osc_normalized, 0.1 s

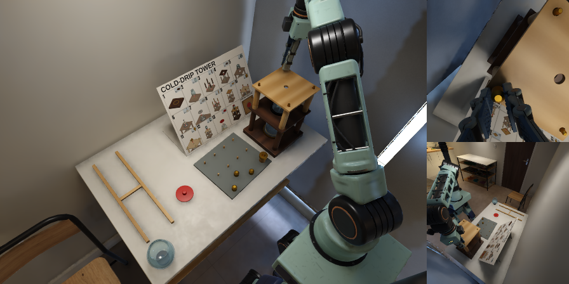R 520 -362 300, 4 5 -100, -75 66 1, 18. Base. Camera 79 401 914, 45 -41 -80, -67 -75 1

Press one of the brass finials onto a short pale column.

[0.000, 0.000, -0.006, 0.000, 0.000, 0.000, 0.87, 0.000, 0.000, 0.000]
